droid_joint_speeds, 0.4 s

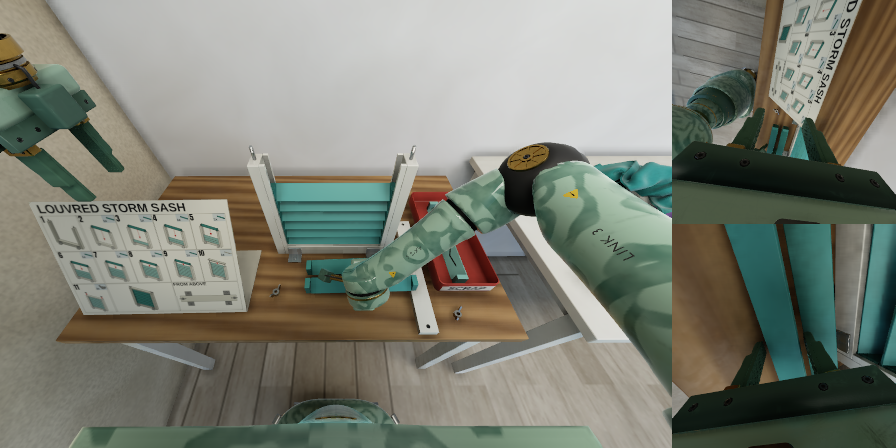R joints 97 7 -135 109 -156 75 13, 429 -67 749, 42 -6 -91, 91 2 42, 53. L joints 139 66 -107 112 -114 128 -90, 415 336 1122, 0 0 -100, 100 0 0, 53. Torso joints 290. Base. Head 0 50. Camera 162 0 1321, 64 0 -77, 0 -100 0

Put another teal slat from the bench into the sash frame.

[0.00, 0.00, 0.00, 0.00, -0.02, 0.01, 0.01, 0.95, 0.00, 0.00, 0.00, 0.00, 0.00, 0.00, 0.00, 0.52, 0.000, 0.000, 0.000, 0.000, 0.00, 0.00]
